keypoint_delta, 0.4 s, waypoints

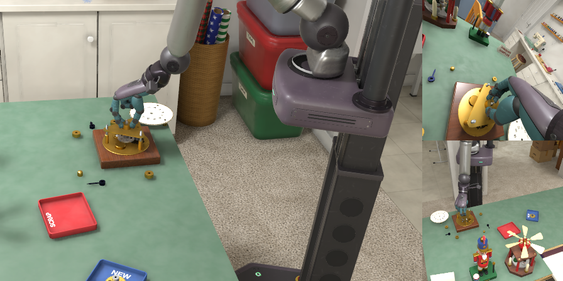R -134 885 1441, 0 100 0, -98 0 22, 14, tips 15 32 124, 24 60 125, 6 62 125, -9 40 61, -20 39 55. Base. Camera 977, 6 54 84, 99 -11 0

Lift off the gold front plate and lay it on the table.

R500465499488500504514500498t503526490i497486495m500487494r499501496l500501497
